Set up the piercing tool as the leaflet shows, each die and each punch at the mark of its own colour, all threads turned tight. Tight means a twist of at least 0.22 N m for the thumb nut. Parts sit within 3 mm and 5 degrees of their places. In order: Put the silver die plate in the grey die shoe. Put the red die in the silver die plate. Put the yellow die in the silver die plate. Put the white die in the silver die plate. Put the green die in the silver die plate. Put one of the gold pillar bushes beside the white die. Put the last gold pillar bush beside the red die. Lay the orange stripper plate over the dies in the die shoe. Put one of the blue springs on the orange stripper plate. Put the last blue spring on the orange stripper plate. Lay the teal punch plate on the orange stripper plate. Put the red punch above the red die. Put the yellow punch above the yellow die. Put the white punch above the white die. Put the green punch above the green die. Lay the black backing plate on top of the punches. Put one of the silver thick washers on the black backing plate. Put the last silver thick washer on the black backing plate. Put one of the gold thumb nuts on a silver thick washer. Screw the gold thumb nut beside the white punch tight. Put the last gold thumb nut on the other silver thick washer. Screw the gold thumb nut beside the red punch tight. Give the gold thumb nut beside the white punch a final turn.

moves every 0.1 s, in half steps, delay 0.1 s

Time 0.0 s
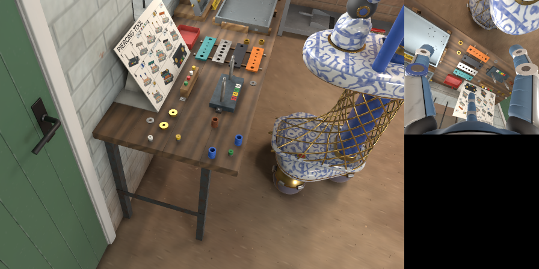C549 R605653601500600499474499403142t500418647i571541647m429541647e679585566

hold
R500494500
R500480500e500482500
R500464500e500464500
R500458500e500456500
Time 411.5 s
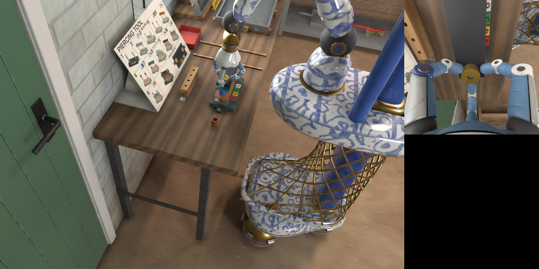C549 R537719504498600502569503427033t500475633i522513632m480513632e579585496

R500500500500478500500i496498501
Rt500500499i500499500m501499500
Rt500505498i497498497m505497497
R500500500500510500500t500507498i494497496m508496496
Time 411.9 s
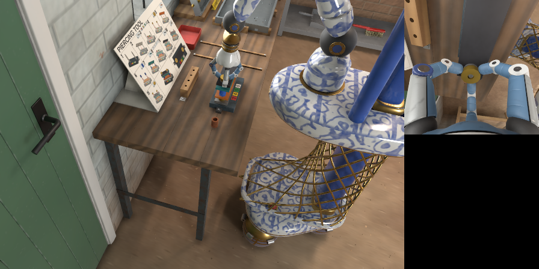C549 R537719504498600502581503442032t500475632i520511633m479512633e580585499

R502500499500546500500t500508496i491495494m509495494
R501500497500582500500t500509496i488493493m510494494
R501498497500598500500t500511494i487492491m512493492
R501498497500602500500t500512493i485492490m514492491
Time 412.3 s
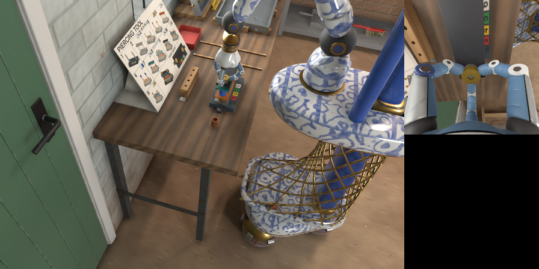C549 R537719504499600503541503409027t500477632i518510631m482511631e578585495

R501500497498604501500t500514492i483491488m516491489e491502469
R501498497498604501500t500515490i482490486m518490487
R503498497499604498500t500516490i481489485m519489486
R503500497499602498500i482489486
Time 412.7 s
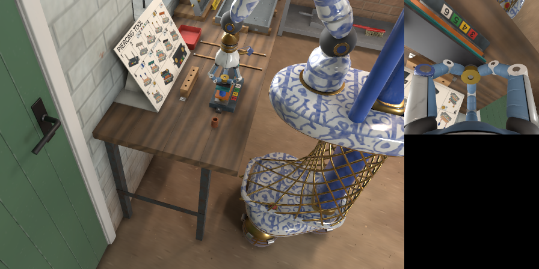C549 R537719504501600502474503404026t500478631i517510631m482511631e577586490

R502498495499602498500
R502498495500604500500
R502500495500604500500e494506470
R502500495497604499500
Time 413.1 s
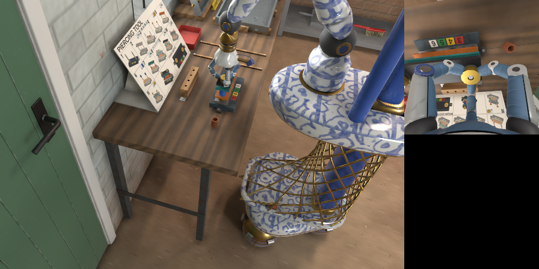C549 R537719504503600501413503451026t500478631i517510631m481510631e575587485

R502500495497602499500
R502500495499602498500
R502500495500604500500e495506467
R501500493500600500500
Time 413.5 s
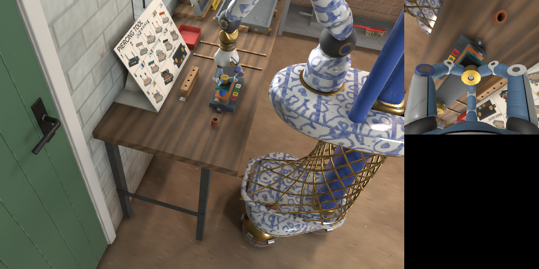C549 R537719505502600498404503526026t500478631i517511631m481511631e573588480

R503500492499580498500
R501500493499562498500
R501500493500554500500
R501500493500554500500
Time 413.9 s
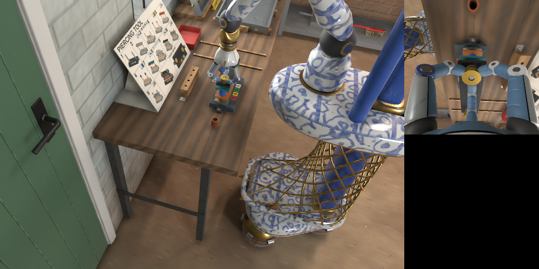C549 R537719505501600497434503575026t500479631i517511631m481512631e572590475

R501500493499554498500
R501500493499552498500
R501500493500552500500
R501500493500552500500e499506477
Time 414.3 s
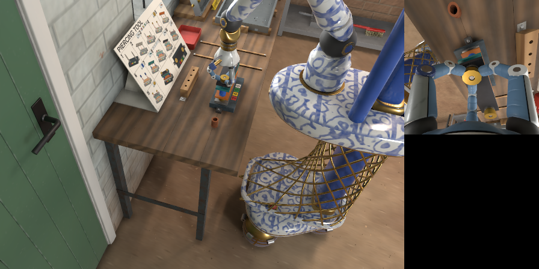C549 R537719505500600497468503595026t500480631i518512631m482512631e572591472

R501500493500552500500
R501500493499552498500
R501500493499554498500
R501500493500552500500
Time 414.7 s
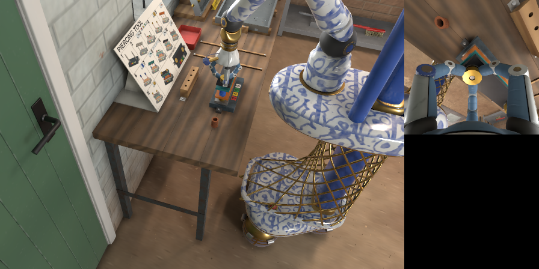C549 R537719505499600497508503600026t500480631i518512631m483513631e571592468

R501500493500552500500
R501500493499554498500
R501500493499554498500e496512476
R501502493500552500500
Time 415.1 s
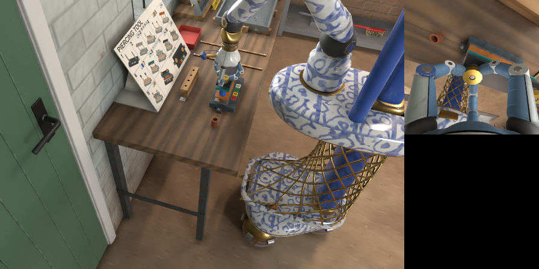C549 R537719505498600498546502589026t500480631i520511631m484514630e571594464

R501502493500552500500t500513492i479490486m516485487
R502500495499552498500
R502502495499554498500
R501502493500554500500t500513491i477490484m514485487e497514473
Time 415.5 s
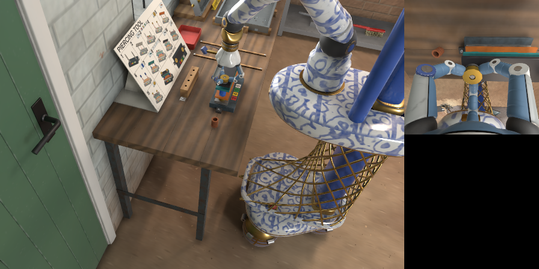C549 R537719505497600499577503564026t500480631i521510631m485513630e570596460

R502502495500552500500i477491486
R502502495499552498500
R502502495499554498500t500514491i476491485m514485488
R502502495499554498500
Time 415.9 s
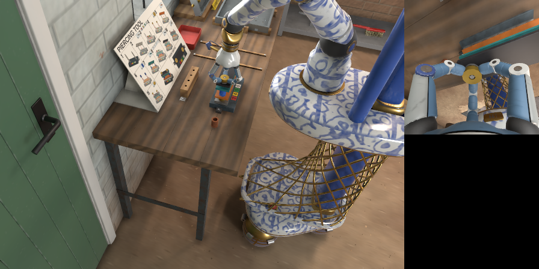C549 R537719505497600500596503529026t500479631i520510631m485513630e569598455

R504502494499554498500
R504502494499554498500e498518475
R504502494500552500500
R503502492500550500500
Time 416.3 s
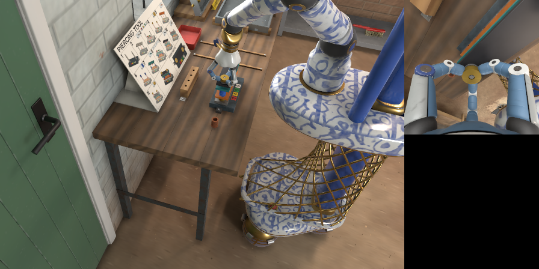C549 R537719505497600501599503489026t500478631i520510631m484512630e569602451

R504502494499540498500i476493485m514486488
R504502494499526498500
R504502494500520500500
R504502494500518500500
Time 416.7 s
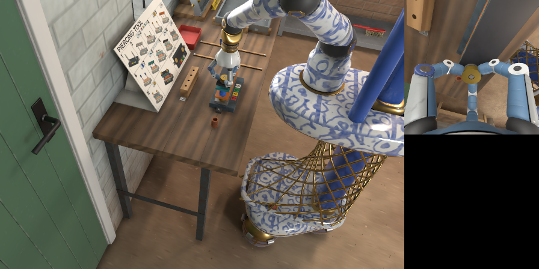C549 R537719505497600502593503462026t500478631i520509631m484511630e568604448

R504502494499518498500
R504502494499518498500
hold
R504502494498504501500
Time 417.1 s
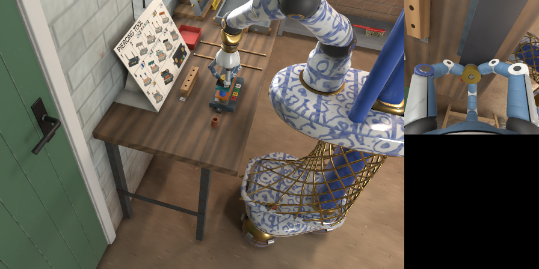C549 R537719505498600503588503453026t500478631i520509631m484511630e568605447

Rt500516490i476495486m513486489
hold
R504502494500502500500
R504502494499508498500
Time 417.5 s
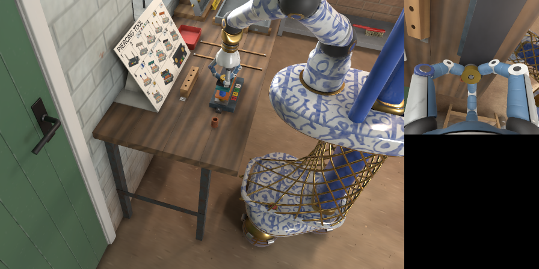C549 R537719505497600502588503453026t500478631i519510631m484511630e568605447

R503502492499514498500
R503502492500512500500
hold
hold
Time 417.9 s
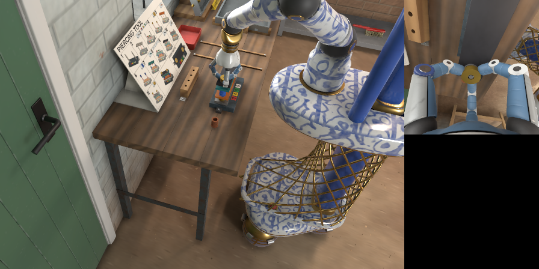C549 R537718505498600502585503447026t500477631i519510631m484510630e568606446

R504502494499508498500e498508490
R504502494499514498500e497510488
R503502492500510500500
hold
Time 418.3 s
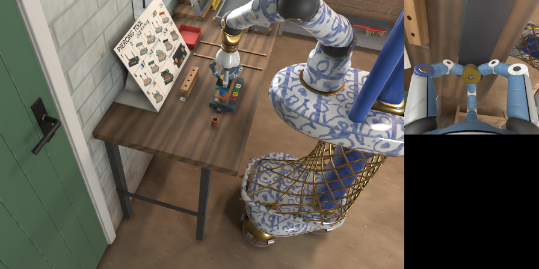C549 R537718505498600502582503442026t500477631i519510631m483510630e568607445

hold
R504502494500508500500
R504502494500514500500
R503502492499512498500
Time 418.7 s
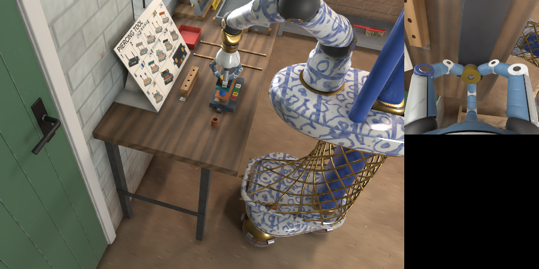C549 R537718505498600503579503439026t500477631i519510631m483510630e568607445

hold
hold
R502500499500500500500
hold
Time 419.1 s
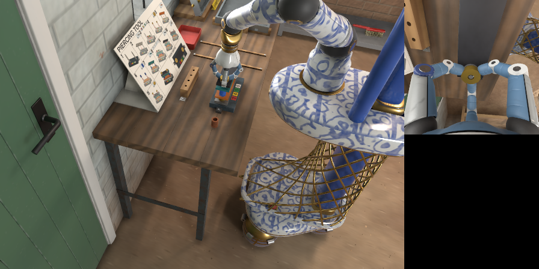C549 R537718505499600503577503437026t500477631i519510631m483510631e567607444

R501500497t501516489m514486487
hold
R500500500500500500500
hold
hold
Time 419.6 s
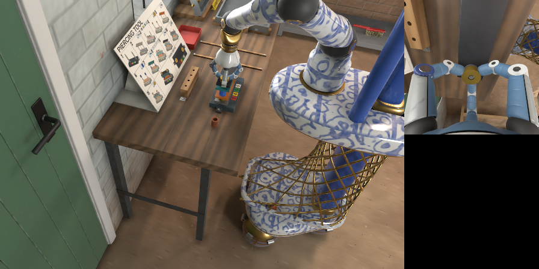C549 R537718505499600503578503438026t500478631i518511631m482511631e567607445

hold
R500500500500500500500
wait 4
Rt500509496i487496494m510491494
Rt500501500i498499500m501499500
Rt500499500i500501500m500500501
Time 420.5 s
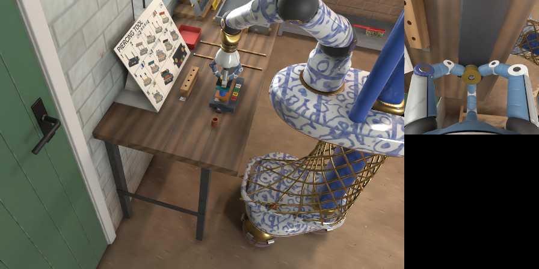C549 R537718505499600503579503438027t500478631i518511631m482511631e567607445

Rt500499499i500501499m499500499
Rt500498499i501501499m499500499
Rt500498499i501501499m498500499
Rt500497500i502502500m497501500
Ri502502500m497501500
hold
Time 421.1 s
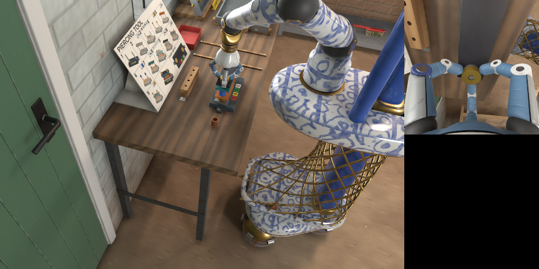C549 R537719505499600503578503438034t500474630i521512631m479512631e567607445

Rt500499501i502501501m498501501
R500498500500498500500
R500494500500492500500t500500501
R499494498498470501500t500500501m499500501
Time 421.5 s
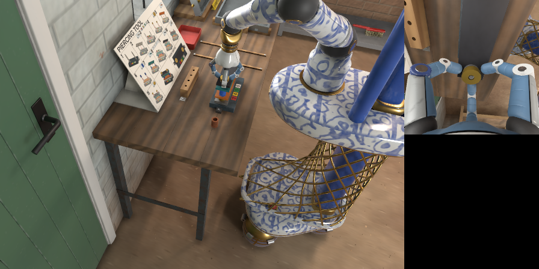C549 R537718505499600503579503439039t500472632i523514632m477514632e567607445

R500496500499430503500
R501498502501402502500
R498498501501392502500e507470536
R498498501499390503500
